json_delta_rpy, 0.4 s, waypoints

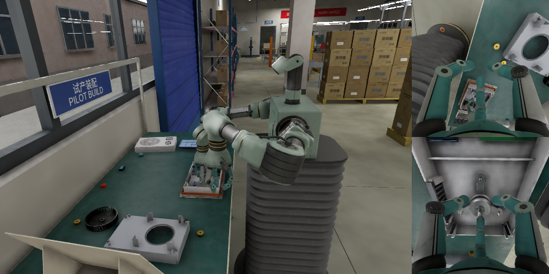R 434 -7 870, 1 0 -100, -87 49 -1, 49, tips 0 -33 147, 28 16 146, -28 17 147. L 327 344 1042, 0 0 -100, 64 77 0, 28, tips 0 22 146, 19 -11 146, -19 -11 146. Base. Camera 257 1143 1545, 13 -92 -36, -99 -12 -3

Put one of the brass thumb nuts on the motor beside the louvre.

{"right": {"position": {"x": -9.8, "y": -30.6, "z": 52.6}, "thumb": {"thumb_x": 0.0, "thumb_y": 0.1, "thumb_z": 0.0}, "index": {"index_x": 0.1, "index_y": -0.5, "index_z": -0.1}, "middle": {"middle_x": 0.2, "middle_y": 0.0, "middle_z": 0.0}}, "left": {"position": {"x": 67.5, "y": -24.2, "z": -65.1}, "rotation": {"roll": 1.4, "pitch": 0.3, "yaw": -9.3}, "grip": 0.22, "thumb": {"thumb_x": 0.0, "thumb_y": 2.0, "thumb_z": 0.0}, "index": {"index_x": 1.9, "index_y": -1.3, "index_z": 0.0}, "middle": {"middle_x": -1.8, "middle_y": -1.2, "middle_z": 0.0}}, "base": {"forward": 0.0, "left": -0.3, "turn_left": 0.0}}
